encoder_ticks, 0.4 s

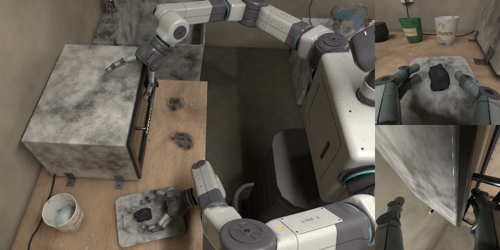R joints 88 53 -69 90 -94 52 34, 699 -164 279, 63 47 -61, -75 17 -64, 126, tips 0 -75 146, 12 74 147, -12 74 147. L joints 112 25 -135 111 -158 80 35, 620 198 44, 89 24 -37, 23 -97 -9, 68, tips 0 43 146, 12 -42 147, -12 -42 147. Torso joints 269. Camera 460 489 991, 4 -57 -82, -100 -6 0
3051,2651,1258,3073,982,2640,2437,126,0,-75,146,12,74,147,-12,74,147,3326,2327,508,3315,247,2957,2441,68,0,43,146,12,-42,147,-12,-42,147,269

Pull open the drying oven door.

3051,2651,1259,3073,982,2640,2438,126,0,-75,146,12,74,147,-12,74,147,3322,2327,507,3304,244,2948,2440,68,0,43,146,12,-42,147,-12,-42,147,269
